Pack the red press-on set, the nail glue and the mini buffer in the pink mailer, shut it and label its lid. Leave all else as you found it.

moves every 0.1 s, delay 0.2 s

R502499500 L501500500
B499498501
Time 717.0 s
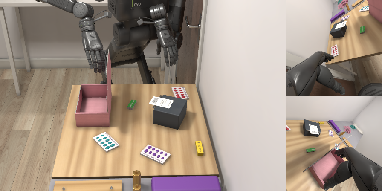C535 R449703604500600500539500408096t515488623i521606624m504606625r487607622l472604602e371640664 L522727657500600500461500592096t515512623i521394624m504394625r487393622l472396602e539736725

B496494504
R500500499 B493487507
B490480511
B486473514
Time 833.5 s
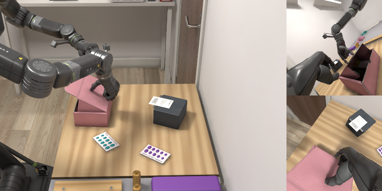C535 R454728580453583531588548506054t517500624i515594626m506544575r490540566l478539559e414658498 L440713615538578450448563557001t515466625i516443626m506457574r490460566l479461560e346684696

R494505498501500486500 L487489484499500511500t500494500i500506500e513485509
R494505498501500484500t497501500 L486493483499499512500t500494500
R494505499502500484500 L486498481500498512500t500494500
R494505499502500484500 L486502480500496512500t501489496i502510496m500500499r500500499l500500499
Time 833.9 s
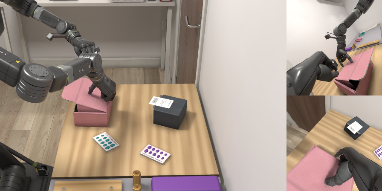C535 R452730580467589531594532506054t517500624i515594626m506544575r490540566l478539559e412660493 L435710609527582449440556557000t515461625i517448626m506457574r490460566l479461560e352678701

R495505499501500486500t497501500 L485505479500494513500t501495498i501504499m500500497r500500497l501500497
R496504498501500489500t497501500 L485508478500493514500t500497499i500501500
R498503499501500493500 L484510477500492514500t500497499i500498500m500500499r500500499l500499499
L483513476500491514500t500493498i500503499r500500501
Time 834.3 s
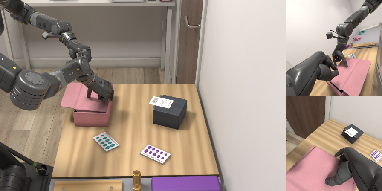C535 R451731580484593533599514506054t516500624i515594626m506544575r490540566l478539559e408664490 L429712601515586450427543552000t515461625i517450625m506456572r490460563l479461557e349688692

Rt497501500i500499500 L483515476499490514500r500500501
R499500499t497501500 L483516476499489514500t500496499i500501500
L483516476499489513500t501495498i501502499
L484516477498490512500t501494498i501503499
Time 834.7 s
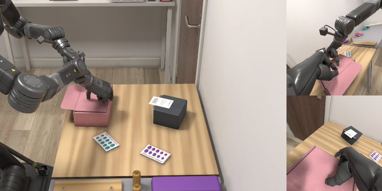C535 R451732580487593534599512506054t515500624i515594625m506544575r490540566l478539559e407665490 L421719591504587451412526539000t514460625i517449626m506456572r490460564l478460558e343699679

Rt497500500 L486515480498492510500t501494498i501505498m500500498r500500498l501500499
L490514484499494507500l501500498
L494511488499495504500m500500497r500499498
Ri500499500 L497506494i501504499r500499498
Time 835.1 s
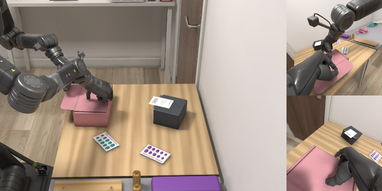C535 R451732580487593534599512506054t514500625i515594625m506544575r490540566l478539559e407665489 L416725584498586449406516529000t515459624i517448625m506456570r490460563l479460557e336706666

L498502498
R500500500500499499500t498500500i500499500 L500500500l500500499
hold
Ri500499500
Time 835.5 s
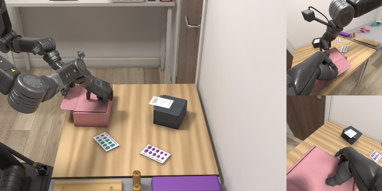C535 R451732580487593534599511507054t514500625i515594625m506544575r490540566l478539559e407665489 L415727582498586449405514527000t515459624i518448626m506456569r490459561l479460555e334707664

hold
Rt499501499 Lt500496498
L500499501
hold
Rt499501500
Li500503499
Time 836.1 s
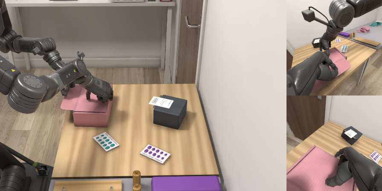C535 R451732580487593533599511507054t514499624i515594625m506544575r490540566l478539559e407665489 L415727582498586449405514527000t515459624i518448626m506456569r490459561l479460555e335707664

hold
Rt500501501
L499503500
R499500499 L499511500499500498500
L498518499499500496500
R499500500t500501500 L498520499499499495500
R499500500500499499500 L498520499498499493500
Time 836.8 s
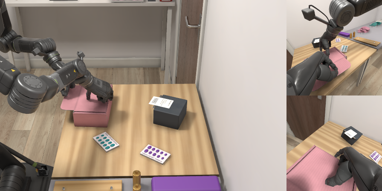C535 R451732580487593534599511507054t515500625i515594625m506544575r490540566l478539559e407665489 L415731582500585448405517527000t514459624i517448626m506456569r490459561l479460555e333706665

L497520499497499490500t501491496i502509496
R499501500 L497522500497499486500t503478490i505523489
L497525500496500484500t505465481i507534479m500499498r500499498l500499499
Rt499503500i500501500 L498525501496500482500t506465480i507534478m500500497r500500497l500499498
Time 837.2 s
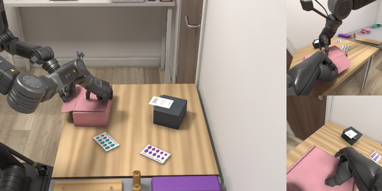C535 R451731580487593534599511508055t516498624i515593625m506544575r490540566l478539559e407665489 L415737582511583445407529525000t515459623i518449625m506456569r490459561l479460555e326705665

L499523501495500482500i508533479m500500497r500499497l500499498
R500502501499500501500t498502500 L499518501496500486500t509466482i508534478m500500497r499499497l500499498
R499500501499500504500 L502509500497500490500t510475486i504518487l500499498
R501498501499500510500i500496501e508489506 L502501500t510477488i504514489m500499498
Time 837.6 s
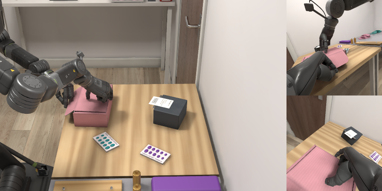C535 R451732580487593533599511508054t515501624i515597625m506544575r490540566l478539559e407665489 L414746582532573440418553522000t509446618i520468616m506455565r490458558l478459552e323704666

R503496501499500516500t500499500i500495501 L502492500499500499500i504515489m500500498
R504495501498500520500i500493501 L504483500499500500500t510477488i504516488r500499499
R505494501498499522500t501499500 L506476500
R505495502498499523500t501499500i501491502 L508473499i504517487
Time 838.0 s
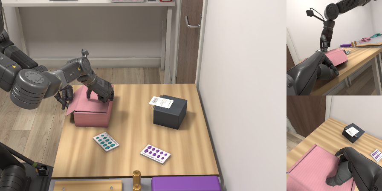C535 R451731580473591532596526507055t514501624i515598625m506544575r490540566l478539559e411660492 L414745582535572439421557522000t509446619i520467617m506454564r490457556l478458551e322704665

R505496502498500524500i501489502 L510473499500500501500t509483491i503511492m500499497r500499498l500499499
R504497503498500523500i501488502 L512474499500500503500t508491496i502503498l500499498
R503499502498499521500i501487502 L514475499500501506500t507494497i501500500m500500498r500499499l500499499
R501500502499499516500i500486502 L514480498501501508500t507497498i500499501m500501499l500500501
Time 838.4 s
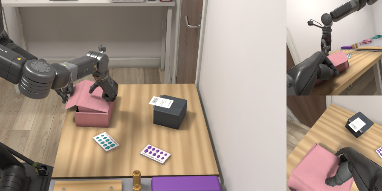C535 R454728580447579530584554506056t515500624i515599624m506544575r490540566l478539559e415657501 L417735582535572440420556522000t508447619i520467618m506453563r490456555l478458550e322704665

R498501502499499511500i500486502 L513487498502501510500t506504501i500492504m500501498r500499499l500499500
R496502502500499506500i500487502 L512495498503501512500t505507503i500489505m500501501r500500502l500501502
R496501502500499504500 L512499498503501513500m500501503r500501504l501502503
R497501501i501491501 L510502498502500512500i500488504m500501505r500502505l501502504
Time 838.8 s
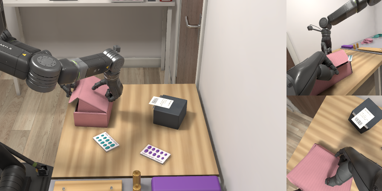C535 R455727580433569529573569505053t515500624i514593625m506544575r490540566l478539559e417658508 L421729582526577442414546523000t508450620i519463620m506454561r490456553l478457549e329706665

Ri501493501 L509504499502500511500m500501504r500501505l501501503
L506504499502501509500t504505502i501491504m500501504l501501502
Ri501495500 Li501492504
Ri501494500 Ll500500501
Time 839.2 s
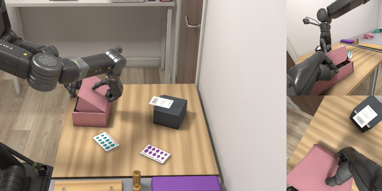C535 R455727580432567529571570506053t515500624i515591626m506544575r490540566l478539559e417658509 L424731581513582445408531525000t509451620i520457622m506457565r490459559l478460554e335707663

Ri501494500 Lr500500502l500500501
Ri501494501 Lt503505501
R496501501500500500500i501494501 Li501494502m500499502
R494503501501500494500i501494501 L500502500501500503500
R491504500501500488500e497497479 L498505500501501505500t502504502
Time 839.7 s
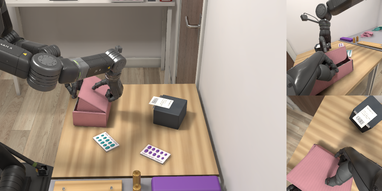C535 R455727580432568529572569505053t515500624i515593625m506544575r490540566l478539559e417658509 L424731581512583445408530525000t509452620i520456623m506457566r490459560l478460555e336707663

R489505500501500486500i501495501 L497507500501501505500
R490505500501500487500 L498508500501501504500
R491506500501500489500 L499507500501501503500t502503501
R491507500501500491500t499500500i500496501 L499504500500501502500
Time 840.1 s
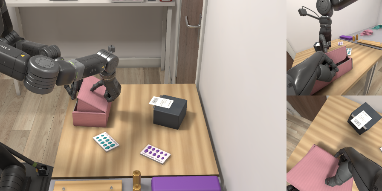C535 R454729580446579530583555505053t516500624i516592626m506544575r490540566l478539559e416657501 L422734582507584446406524525000t509454621i521452624m506457566r490459560l478460555e336707663

R491507501501499491500t498500500i500497500 L497501500
R491508501501499491500 L496498500
R492508501501499489500t497500500i500498500 L493494500500501499500
R493508500501500487500 L490490501500501497500
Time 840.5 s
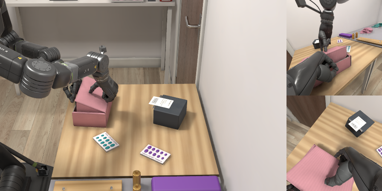C535 R453730580455584531589545506053t517500624i515592626m506544575r490540566l478539559e414657496 L421736582506584446406523525000t510456621i521451625m506457566r490459561l478460555e334707664

R494507500501500485500t496501500 L488486501499501494500t503488495i502512495m500499502
R495506499501500485500i500499500 L487484501498501492500t505476488i505525486m500499500r499500499
R497504499501500487500e493507492 L489483500497500491500t506471483i503527482m500499498r499499498l500499498
R498504499501500488500e494507493 L492483500497500491500t504483490i505515490m500500497r500499497l501499498
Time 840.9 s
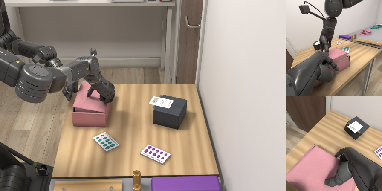C535 R451733580470590532595529507054t515498624i515591626m506544575r490540566l478539559e411660493 L417732582511583445408529526000t511450619i524457622m506456568r490459561l478460555e329705666

R499503500501500490500i500501500 L496484500497500491500t504493497i505504497m500500497l501499498
R499503499501500493500t498503500i500502500 L498486500498500492500t503501503i503494503m500500497r500499497l500499498
R500502499501500496500i500502500 L500489500498500494500t503508506i503488505
R500503499500500497500 L500494500499500495500t502512507i502485506m501500497r500499498l500499498
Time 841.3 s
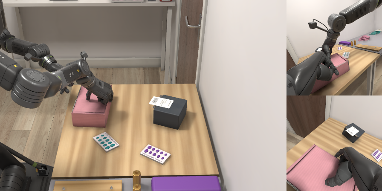C535 R451734580484593533599515507055t515498624i515592626m506544575r490540566l478539559e409663491 L415726582521579442412541524000t508444616i520466617m506454566r490458558l479459553e324704667

R500503500500500497500t498504501i500501500 L500497500i501488505m501501499r499500500l501500500
Rt498505501 Lm500501502r500501502l501501502
Li500498501m500502503r500501503
Rt498506501 Lt502496499i501505498m500501504r500501503l500501503
